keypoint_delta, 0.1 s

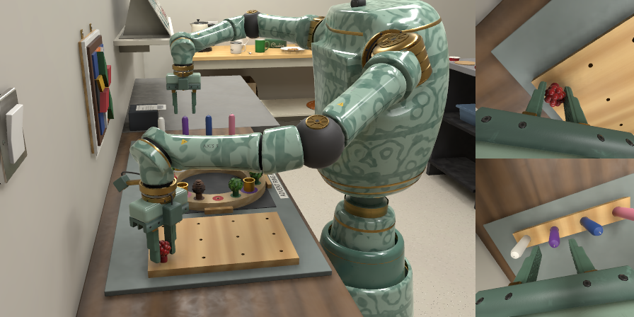R -178 420 1530, 0 100 0, 100 0 7, 48. L -148 507 796, 0 100 0, 61 0 79, 30. Base. Camera 557, 0 36 93, 100 0 0

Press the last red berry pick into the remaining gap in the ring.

R500500500 L500492500493499492505499508 B500500500
